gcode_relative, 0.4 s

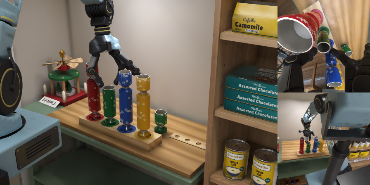R 623 55 230, -9 -16 -98, 82 -57 1, 39, tips 0 -32 175, 30 121 160, 0 30 178, -30 120 161. Camera -440 -733 717, 79 49 -38, 52 -85 -1

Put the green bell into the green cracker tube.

G91 G1 X5.3 Y-27.4 Z64.7 A0.3 B0.3 C2.8 S51.9
M100 (thumb) 0.0 -4.9 0.0
M100 (index) 0.0 0.7 -0.9
M100 (middle) 0.0 5.0 0.0
